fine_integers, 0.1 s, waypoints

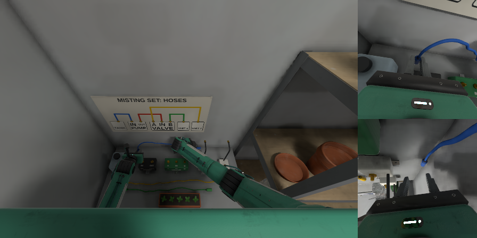R 594 -133 852, 26 -66 -70, 93 36 1, 46. L 540 263 913, 77 0 -64, 0 -100 0, 15. Base. Head 0 49. Camera 132 1 1705, 65 0 -76, 0 -100 0
59367,-13285,85192,13764,19960,-5698,4604,53972,26296,91296,28403,-44,13357,1517,0,0,0,9,8561

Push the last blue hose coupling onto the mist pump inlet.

59299,-13234,85254,13763,19958,-5699,4604,53971,26297,91307,28396,-40,13360,0,43,61,3,38,8561
